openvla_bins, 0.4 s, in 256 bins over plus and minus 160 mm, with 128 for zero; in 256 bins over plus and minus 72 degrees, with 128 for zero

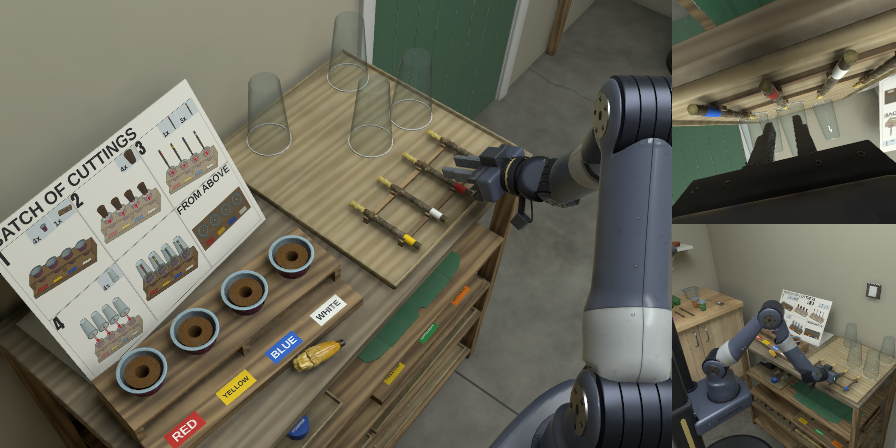R 220 -105 1439, -68 -16 72, -65 59 -48, 27. Base. Camera 1139, 1 -61 -79

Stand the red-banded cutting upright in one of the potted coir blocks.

117 137 153 128 129 128 63 128 128 128
